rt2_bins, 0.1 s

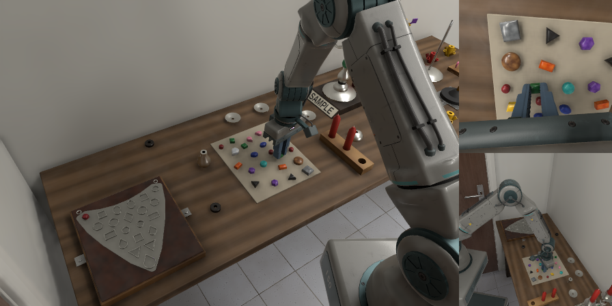R 201 -475 30, 1 0 -100, 79 61 1, 14. Base. Camera 381 229 746, -4 -70 -71, -100 3 2

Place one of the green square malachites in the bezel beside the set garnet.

0 135 131 135 128 128 128 255 128 128 128
